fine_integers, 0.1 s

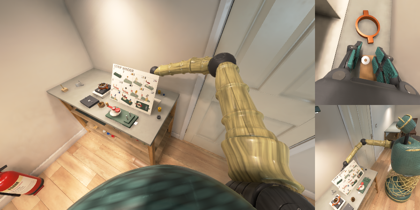R 1004 -59 34, 42 42 -80, 71 -70 1, 40. Base. Camera 130 -17 635, 69 -14 -71, -20 -98 0
100392,-5940,3357,-25636,-10723,-8479,3987,0,0,0

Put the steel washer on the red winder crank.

100418,-5966,3410,-25639,-10725,-8474,1085,2,0,-3
